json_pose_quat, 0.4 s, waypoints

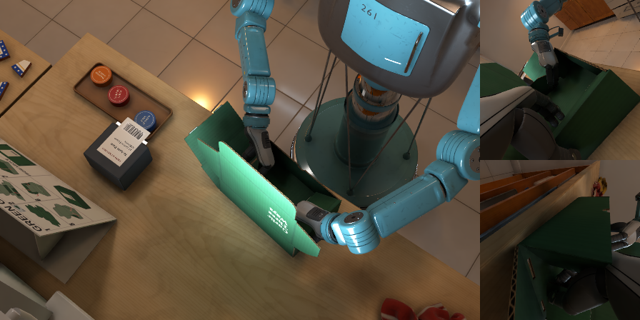R 543 -102 21, 71 -21 -67, 24 97 -5, 0, tips 16 41 124, 21 54 125, 4 51 125. L 578 95 50, 19 -10 -98, 15 99 -7, 50, tips 15 -14 124, 21 -80 125, 4 -79 125. Base. Camera 992 265 1382, -32 -27 -91, -60 80 -2
{"right": {"position": [0.543, -0.102, 0.021], "rotation": [0.397, 0.100, 0.909, -0.074], "gripper": 0.000, "thumb": [0.016, 0.041, 0.124], "index": [0.021, 0.054, 0.125], "middle": [0.004, 0.051, 0.125]}, "left": {"position": [0.578, 0.095, 0.050], "rotation": [0.101, 0.072, 0.991, -0.041], "gripper": 0.050, "thumb": [0.015, -0.014, 0.124], "index": [0.021, -0.080, 0.125], "middle": [0.004, -0.079, 0.125]}, "base": [0.000, 0.000, 0.000]}

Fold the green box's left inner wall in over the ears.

{"right": {"position": [0.543, -0.102, 0.022], "gripper": 0.001, "thumb": [0.016, 0.039, 0.124], "index": [0.020, 0.057, 0.125], "middle": [0.004, 0.055, 0.125]}, "left": {"position": [0.580, 0.108, 0.042], "rotation": [0.085, 0.065, 0.994, -0.003], "gripper": 0.045, "thumb": [0.014, -0.017, 0.124], "index": [0.021, -0.079, 0.125], "middle": [0.005, -0.077, 0.125]}}
